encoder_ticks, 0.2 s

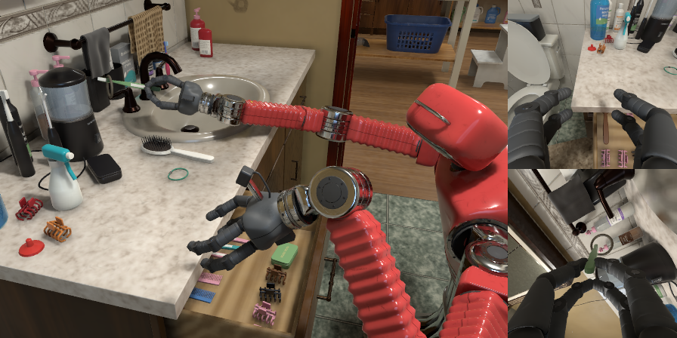R joints 123 12 -74 47 -8 -28 -70, 1001 -103 975, 97 10 22, 14 49 -86, 6, tips 18 -12 147, 18 10 146, -18 5 145, -18 -4 145. L joints 118 74 -40 115 -106 88 -56, 629 420 937, 85 0 -53, 0 -100 0, 62, tips 18 39 147, 18 -39 147, -18 -39 147, -18 39 147. Torso joints 51. Camera 413 917 1392, 23 -82 -52, -96 -27 -1
3449,2180,1210,2587,1961,1726,1249,6,18,-12,147,18,10,146,-18,5,145,-18,-4,145,3390,2893,1591,3351,847,3052,1410,62,18,39,147,18,-39,147,-18,-39,147,-18,39,147,51

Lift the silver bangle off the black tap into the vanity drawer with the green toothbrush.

3447,2192,1209,2612,1969,1719,1244,0,18,20,127,19,-33,114,-18,-33,115,-18,35,114,3391,2893,1591,3351,847,3053,1410,63,18,39,147,18,-39,147,-18,-39,147,-18,39,147,51
